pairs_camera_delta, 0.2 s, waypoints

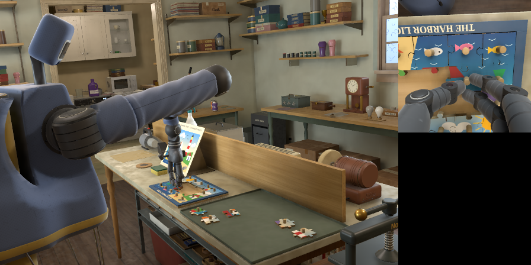R -105 242 1979, 7 97 22, -38 -17 91, 0, tips 0 -10 176, 15 17 178, -15 6 177. Base. Camera 656, -8 -98 -20

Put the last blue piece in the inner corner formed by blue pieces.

position x=+0 y=+1 z=+0 rotation rx=-0.7 ry=+0.1 rz=-0.3 grip=+9 thumb thumb_x=+0 thumb_y=-6 thumb_z=+0 index index_x=+0 index_y=+5 index_z=+0 middle middle_x=+0 middle_y=+6 middle_z=+0 | base forward=+0 left=+0 turn_left=+0.0
